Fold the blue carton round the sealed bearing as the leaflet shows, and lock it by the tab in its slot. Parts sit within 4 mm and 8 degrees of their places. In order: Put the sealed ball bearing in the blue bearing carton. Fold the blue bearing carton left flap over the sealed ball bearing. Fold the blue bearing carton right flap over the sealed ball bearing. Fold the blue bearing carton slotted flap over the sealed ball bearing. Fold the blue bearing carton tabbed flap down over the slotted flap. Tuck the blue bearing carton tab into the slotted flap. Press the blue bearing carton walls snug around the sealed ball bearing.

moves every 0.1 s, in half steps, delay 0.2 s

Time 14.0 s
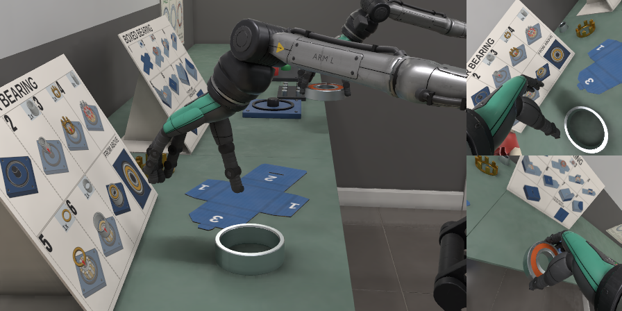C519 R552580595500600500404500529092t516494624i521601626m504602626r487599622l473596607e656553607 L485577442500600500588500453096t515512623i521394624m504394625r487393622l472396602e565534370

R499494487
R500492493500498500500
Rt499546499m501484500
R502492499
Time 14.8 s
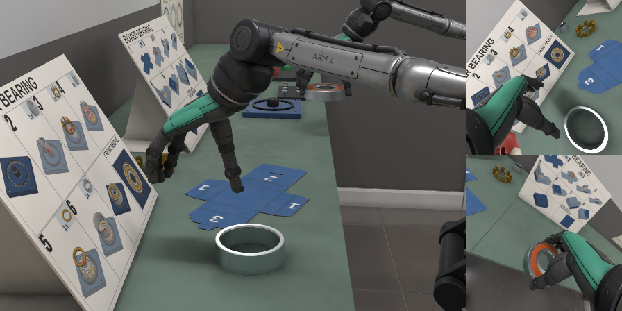C519 R551579591500600500403500524092t515494624i521601626m504602626r487599622l473596607e655553608 L485577442500600500588500453096t515512623i521394624m504394625r487393622l472396602e565534370

R483500466500504500500
R475504448500506500500
R464506423501506502500
R454508406501506502500
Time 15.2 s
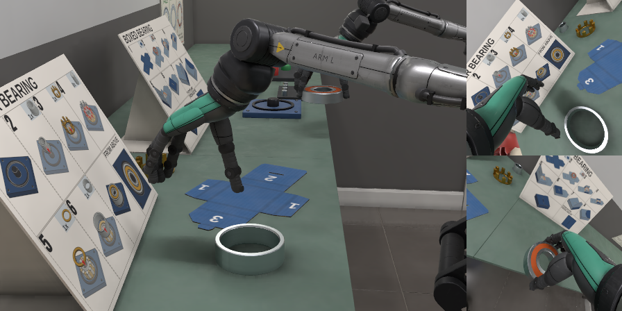C519 R547581584500600499404501527092t515494624i521601626m504602626r487599622l473596607e649556608 L485577442500600500588500453096t515512623i521394624m504394625r487393622l472396602e565534370

R448508398501508502500
R448508398502508499500
R451508398502508499500
R451510398500508500500t500545500i498470503r502494501
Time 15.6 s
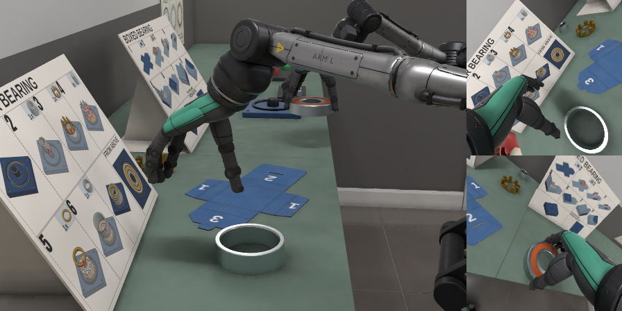C519 R537584564501600500405501532092t515494624i521601626m504602626r487599622l473596607e626571602 L485577442500600500588500453096t515512623i521394624m504394625r487393622l472396602e565534370

R450510397501508502500
R450510400501508502500
R450510400501508502500
R450510400500508500500
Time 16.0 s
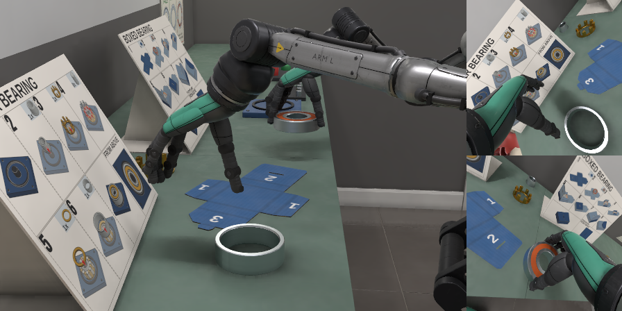C519 R527587546500600500407500537093t514492624i521600626m504601626r488599622l473596607e606577590 L485577442500600500588500453096t515512623i521394624m504394625r487393622l472396602e565534370

R450510400498508501500
R450510400499508503500
R451510398501508502500e432482429
R452510400501508502500e431456442
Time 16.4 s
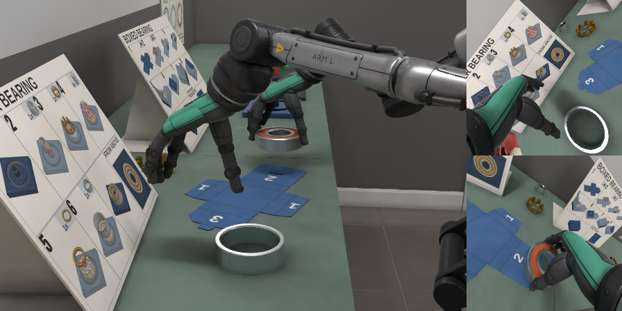C519 R515590524500600500410500543093t514492624i521600626m504601626r488599622l473596607e590579574 L485577442500600500588500453096t515512623i521394624m504394625r487393622l472396602e565534370

R452516403500508500500e432440448
R452520407e443448441
R459522419498504501500e460470440
R468520437e478488445
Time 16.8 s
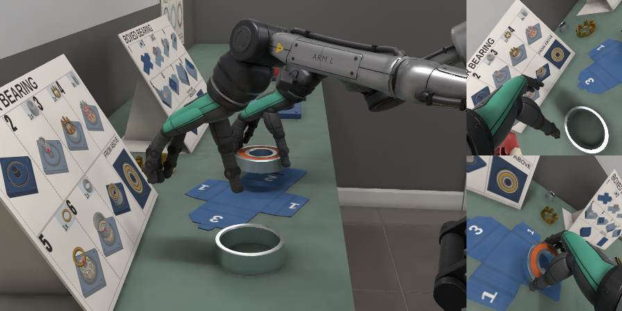C519 R505595504501600501412500547093t514492624i521600626m504601626r488599622l473596607e577569562 L485577442500600500588500453096t515512623i521394624m504394625r487393622l472396602e565534370

R479514459e487490463
R488508477e491488482
Re495492496
R501496497
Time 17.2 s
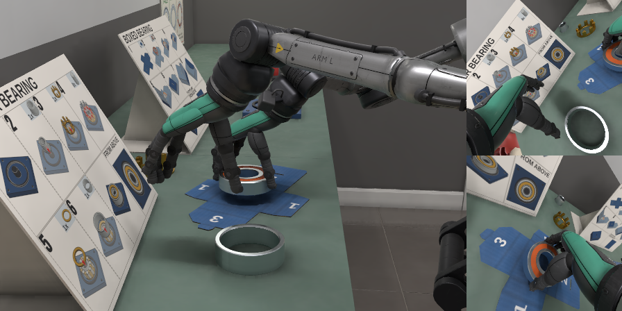C519 R501599496500600500412500548093t514492624i521600626m504601626r488599622l473596607e573567553 L485577442500600500588500453096t515512623i521394624m504394625r487393622l472396602e565534370

hold
hold
hold
R505504504t501546500r501496501
R508514505
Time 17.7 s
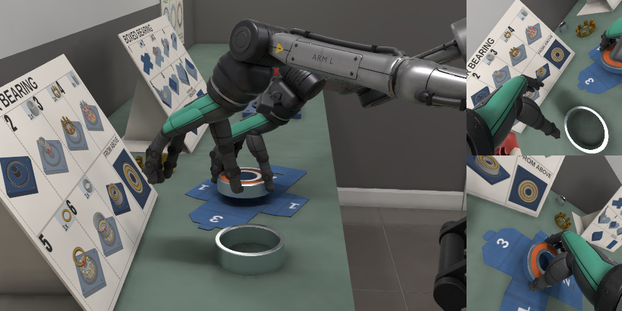C519 R501599496500600500412500548093t514492624i521600626m504601626r488599622l473596607e573567553 L485577442500600500588500453096t515512623i521394624m504394625r487393622l472396602e565534370

R507518503
R503512501
R501510502
R501510502
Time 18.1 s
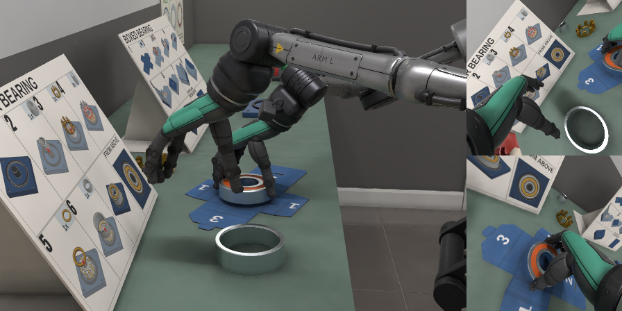C519 R501603497500600500412500548093t514493624i521600626m504601626r488599623l473596607e574569554 L485577442500600500588500453096t515512623i521394624m504394625r487393622l472396602e565534370

hold
hold
R501506502
hold
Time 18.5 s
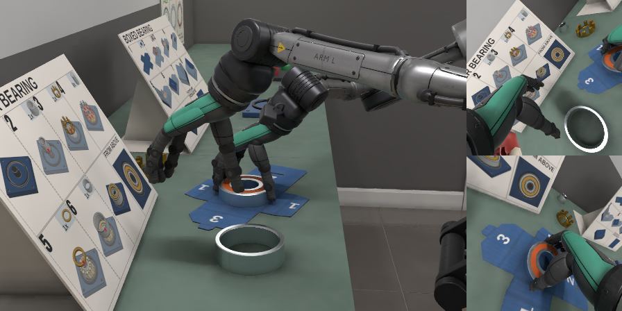C519 R501603497499600500412499548094t514492624i521601626m504601626r487599623l473596606e574569554 L485577442500600500588500453096t515512623i521394624m504394625r487393622l472396602e565534370

hold
R501510502t500523503i499486503m500492501r500498500l500501500
Rt500499500i500499500m500499500r500499500l500501500
Ri500499500m500501500r500501500
Rt501500500i500499500m500502500r500502500l500501499
Rt500502501i499500500m500503500r500503500l500503499
Rt500501501i500501500m500503500r500503500l500504498
Rt500494497i500508495m500509496r500509497l499511494
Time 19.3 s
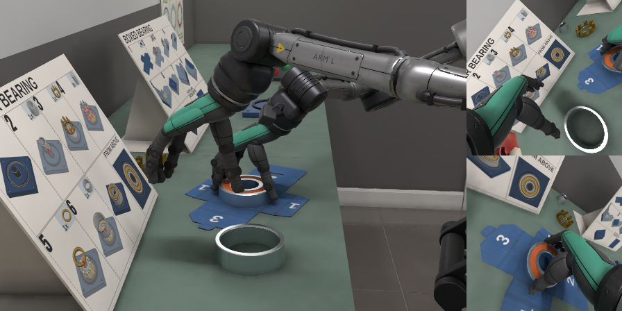C519 R501603497498600500412499548096t514487623i521603625m504603626r487600623l473595607e574569554 L485577442500600500588500453096t515512623i521394624m504394625r487393622l472396602e565534370

Rt501491494i500514492m500509495r500511495l499513492
Rt501492495i500511493r500509496
Rt500497498i500504498r500505498
Rt502500501i500498502
